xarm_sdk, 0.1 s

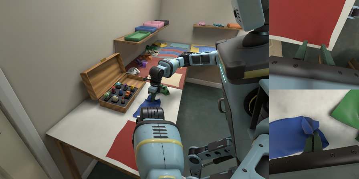R 455 -177 803, -1 1 -100, -13 -99 -1, 2. L 364 272 862, 0 0 -100, -100 0 0, 38. Base. Camera 306 574 1374, 31 -78 -55, -92 -38 3
right.set_servo_cartesian([455.3, -177.2, 803.3, -179.7, 0.5, -7.4])
right.set_gripper_position(17)
left.set_servo_cartesian([364.4, 272.3, 861.9, -179.9, 0.1, -89.9])
left.set_gripper_position(292)
base.move(0.0, 0.0, 0.0)

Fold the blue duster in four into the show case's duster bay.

right.set_servo_cartesian([455.8, -175.7, 813.2, -179.6, 0.6, -7.4])
right.set_gripper_position(0)
left.set_servo_cartesian([364.3, 272.3, 861.7, -179.9, 0.1, -90.0])
base.move(-0.1, 0.0, 0.0)
